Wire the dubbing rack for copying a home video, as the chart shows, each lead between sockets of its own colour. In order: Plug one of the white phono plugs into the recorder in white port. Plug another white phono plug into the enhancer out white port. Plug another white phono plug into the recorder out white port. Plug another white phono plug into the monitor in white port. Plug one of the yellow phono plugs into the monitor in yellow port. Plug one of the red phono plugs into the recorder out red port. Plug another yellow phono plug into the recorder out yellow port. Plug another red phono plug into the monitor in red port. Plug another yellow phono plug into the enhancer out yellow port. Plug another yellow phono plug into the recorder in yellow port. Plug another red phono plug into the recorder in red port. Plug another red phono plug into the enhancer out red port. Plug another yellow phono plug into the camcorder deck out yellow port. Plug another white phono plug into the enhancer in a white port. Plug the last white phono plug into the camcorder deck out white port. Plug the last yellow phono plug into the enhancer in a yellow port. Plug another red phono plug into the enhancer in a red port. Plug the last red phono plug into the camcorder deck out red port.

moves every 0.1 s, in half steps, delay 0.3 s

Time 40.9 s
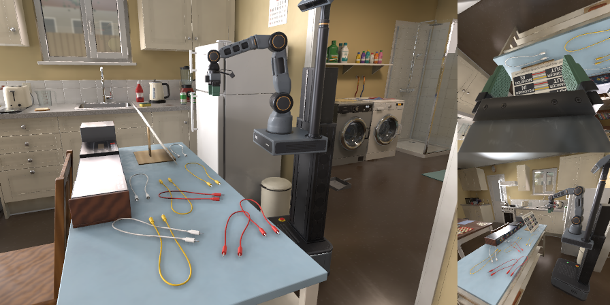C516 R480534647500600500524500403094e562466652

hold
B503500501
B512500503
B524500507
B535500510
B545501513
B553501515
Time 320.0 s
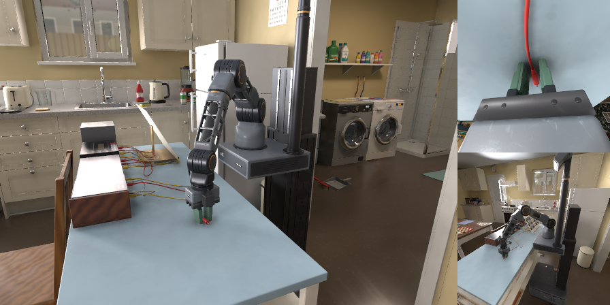C516 R479616457500600500584500554013e499503510

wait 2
R500474500
R499444502500502500500
R491428507500508500500
R476434516500518500500
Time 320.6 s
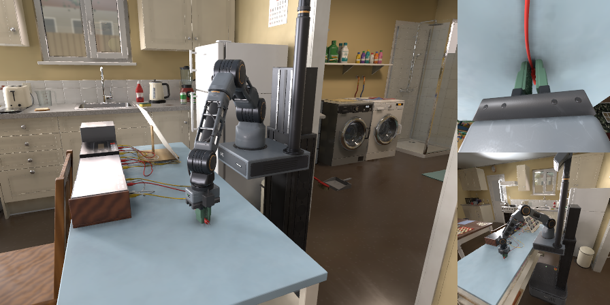C516 R479615457500600500584500554010e500502510

R446456536500546500500
R417482558502572501500
R400494567502582501500
R399498568500586500500
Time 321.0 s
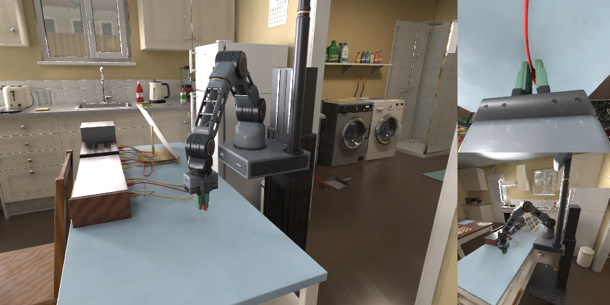C516 R476602459500600500590500544010e499493517

R401498569500586500500
R400498571502586501500
R402498568502584501500
R401498569500586500500
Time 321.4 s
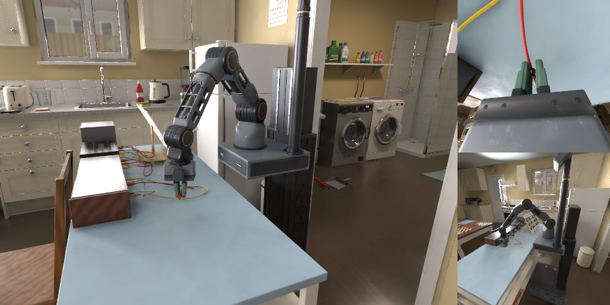C516 R455601474500600500599500483010e488492525

R403498566500584500500
R409500560500576500500
R434512540502552501500
R462524522502528501500
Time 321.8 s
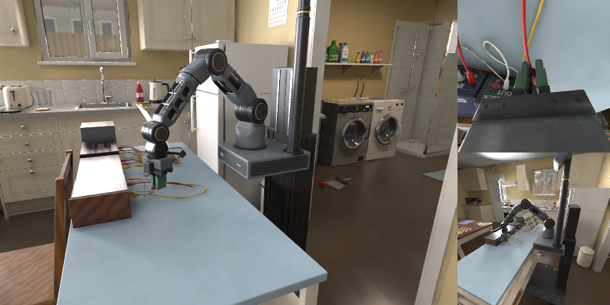C516 R430600490501600500562499422010e478494532

R483528506500512500500
R493526500
R498518499
R501510498
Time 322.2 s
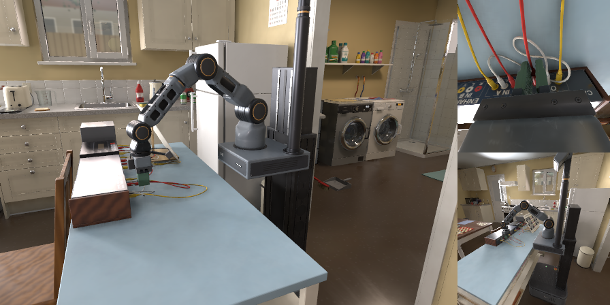C516 R421604496501600501540500408010e472499534

hold
R500500500
hold
hold
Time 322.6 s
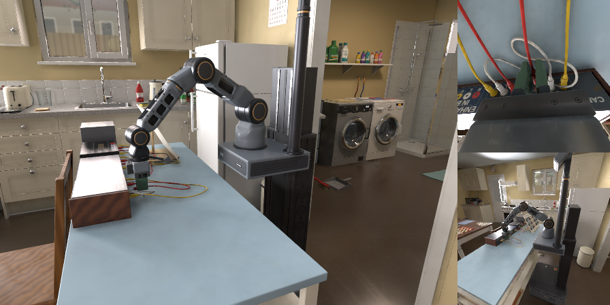C516 R420607496501600500539499408010e471501534

hold
R498500499
R495500497
R491500495502500501500
R490500494
R491500495
R490500497
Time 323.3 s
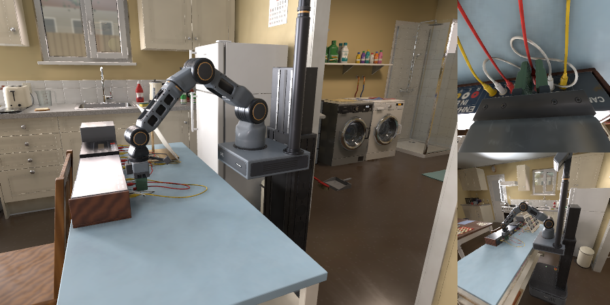C516 R419607495501600501539500408010e470502533

R489500498
R489500496
R485498494
R485496494
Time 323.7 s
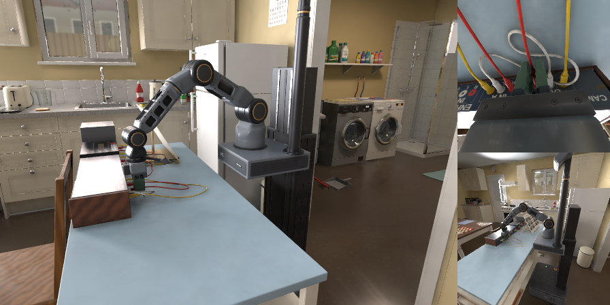C516 R417607495502600501540500408010e469504533

R485496494
R485496494
R485496494
hold
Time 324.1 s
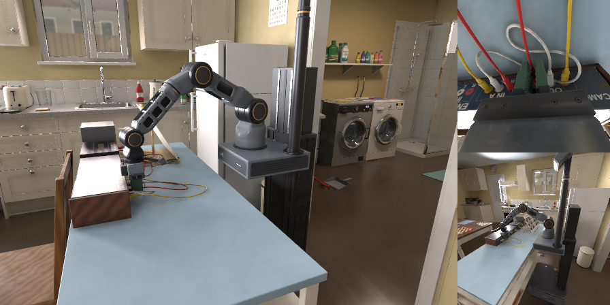C516 R416607494502600502540501408010e468505533

hold
R485496494
R482494492
R482494492
R487494495
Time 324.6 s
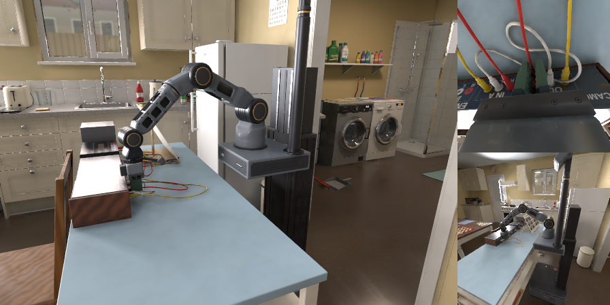C516 R415607494503600502540501408010e468506532

hold
hold
R494494499
R500494500
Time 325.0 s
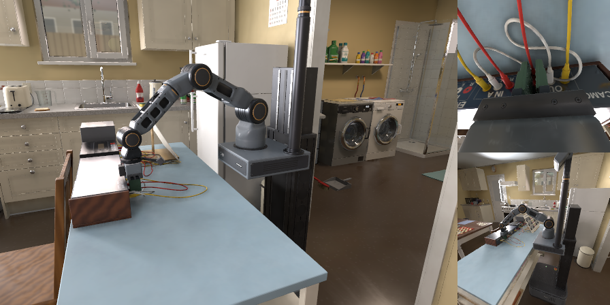C516 R414607493503600502540501408010e468507532

hold
hold
R502498501500500500500
hold
hold
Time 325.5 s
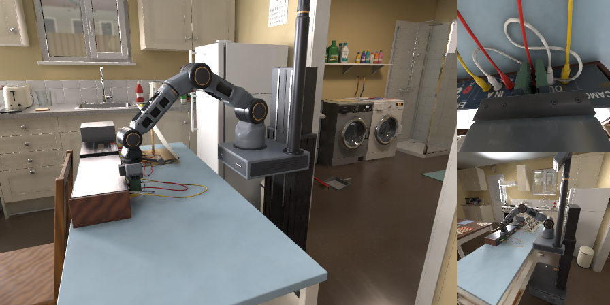C516 R414607493502600501540500408010e468506533

hold
R500500500
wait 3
R502500501500500500510
R502500501500500500506
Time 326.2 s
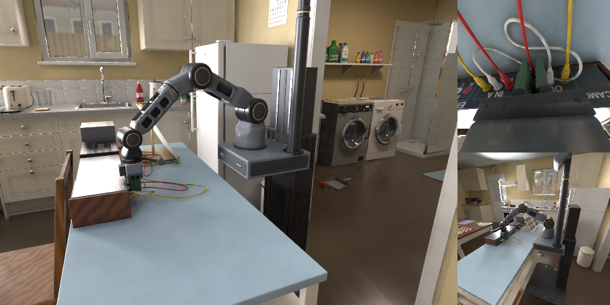C516 R414607493502600501540500408010e468506532

hold
R500498500
hold
hold
R500496500500500500506
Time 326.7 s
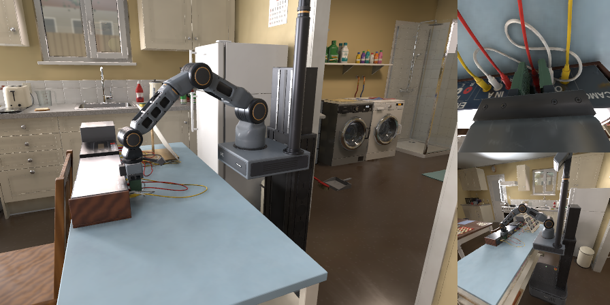C516 R415607493502600501540500408016e468506532

R503472502499502502500
R513442505499502502540
R538424515499500502540
R559420526500500500540
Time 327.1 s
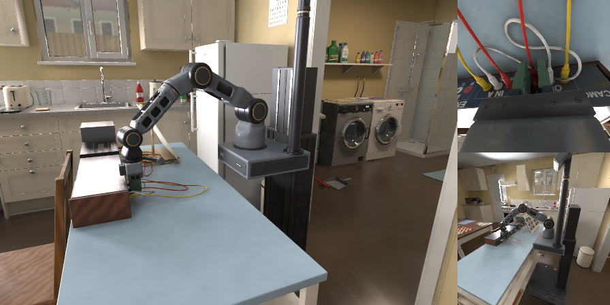C516 R415605493501600501539500408016e469504533

R572418531500500500540
R576418533500500500540
R564436526500500500536
R541458517
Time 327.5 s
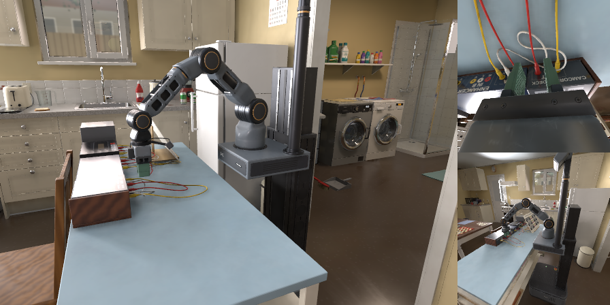C516 R426588498500600500539500408044e480488539

R520478509
R510490503
hold
R502500501
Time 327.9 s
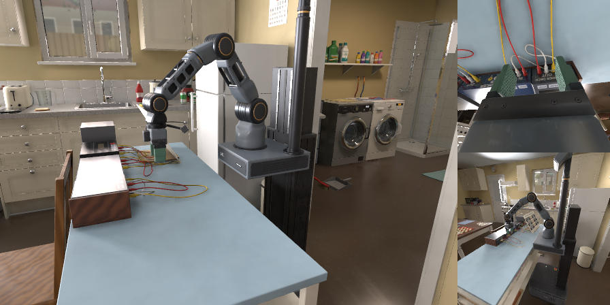C516 R436577502500600500539500408080e490478545

hold
hold
hold
hold
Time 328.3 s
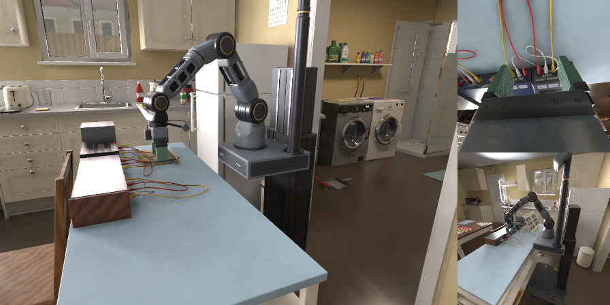C516 R436577503500600500539500408080e490478546

hold
hold
hold
hold
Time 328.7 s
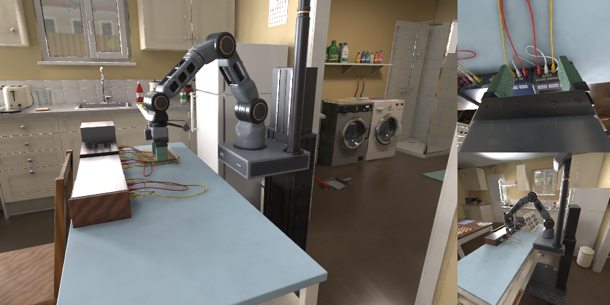C516 R436577503500600500539500408080e490478546

hold
hold
hold
hold
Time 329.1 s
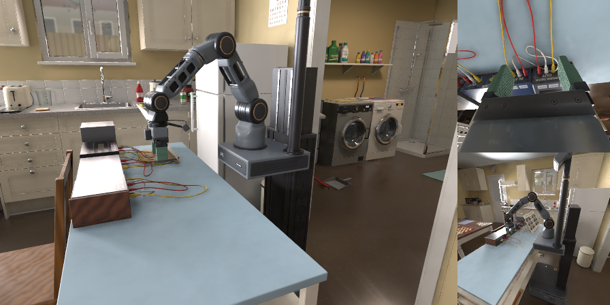C516 R436577503500600500539500408080e490478546

done
